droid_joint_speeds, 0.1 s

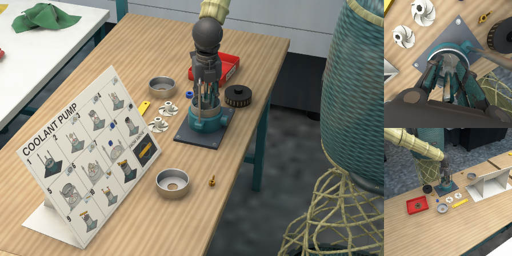R joints 122 27 45 128 -83 -51 -33, 544 -64 101, 0 -1 -100, -86 -50 0, 31. Torso joints 656. Camera 122 1357 1131, 25 -75 -61, -95 -31 0

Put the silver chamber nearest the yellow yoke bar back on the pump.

[0.10, 0.05, 0.03, 0.02, 0.13, -0.05, -0.10, 0.72, 0.001]
